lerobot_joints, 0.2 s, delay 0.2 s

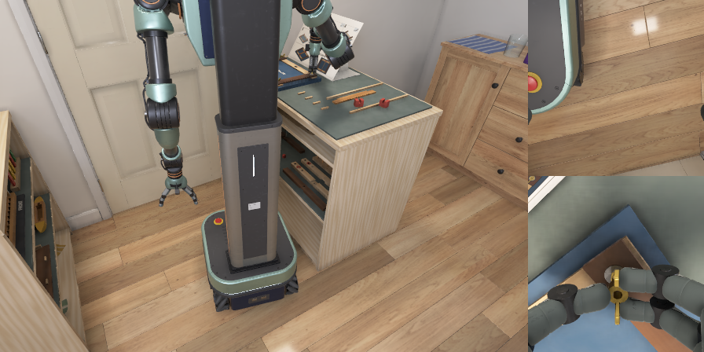R joints 15 38 86 38 -99 -163, 490 -466 858, 5 1 -100, -94 34 -4, 4, tips 0 -12 129, 12 9 130, -12 8 130. L joints -32 4 66 0 -35 -89, 80 286 489, 0 6 -100, 3 100 6, 126, tips 0 75 145, 12 -74 147, -12 -74 147. Torso joints 737. Base. Camera -1036 195 1480, 75 -20 -62, -26 -97 0
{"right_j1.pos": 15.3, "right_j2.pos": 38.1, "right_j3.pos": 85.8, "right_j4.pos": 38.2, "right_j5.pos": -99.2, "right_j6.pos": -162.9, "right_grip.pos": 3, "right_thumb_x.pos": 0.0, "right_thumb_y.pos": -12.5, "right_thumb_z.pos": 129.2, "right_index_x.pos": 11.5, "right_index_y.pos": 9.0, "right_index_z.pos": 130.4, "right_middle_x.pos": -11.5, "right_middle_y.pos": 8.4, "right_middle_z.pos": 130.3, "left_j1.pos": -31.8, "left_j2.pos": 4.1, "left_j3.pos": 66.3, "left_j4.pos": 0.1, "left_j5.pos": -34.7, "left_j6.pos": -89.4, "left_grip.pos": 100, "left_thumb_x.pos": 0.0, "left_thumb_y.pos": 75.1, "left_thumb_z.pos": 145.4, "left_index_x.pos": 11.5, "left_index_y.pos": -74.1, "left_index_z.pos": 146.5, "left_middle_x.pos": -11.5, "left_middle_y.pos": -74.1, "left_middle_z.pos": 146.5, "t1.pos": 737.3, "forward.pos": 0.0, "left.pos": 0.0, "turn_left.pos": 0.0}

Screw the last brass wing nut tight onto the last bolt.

{"right_j1.pos": 13.9, "right_j2.pos": 39.4, "right_j3.pos": 85.8, "right_j4.pos": 40.1, "right_j5.pos": -96.2, "right_j6.pos": -163.0, "right_grip.pos": 0, "right_thumb_x.pos": 0.0, "right_thumb_y.pos": -6.9, "right_thumb_z.pos": 125.9, "right_index_x.pos": 11.5, "right_index_y.pos": 4.1, "right_index_z.pos": 127.5, "right_middle_x.pos": -11.5, "right_middle_y.pos": 3.4, "right_middle_z.pos": 127.4, "left_j1.pos": -31.8, "left_j2.pos": 4.1, "left_j3.pos": 66.2, "left_j4.pos": 0.1, "left_j5.pos": -34.7, "left_j6.pos": -89.5, "left_grip.pos": 100, "left_thumb_x.pos": 0.0, "left_thumb_y.pos": 75.2, "left_thumb_z.pos": 145.4, "left_index_x.pos": 11.5, "left_index_y.pos": -74.1, "left_index_z.pos": 146.5, "left_middle_x.pos": -11.5, "left_middle_y.pos": -74.1, "left_middle_z.pos": 146.5, "t1.pos": 737.3, "forward.pos": 0.1, "left.pos": 0.0, "turn_left.pos": 0.0}
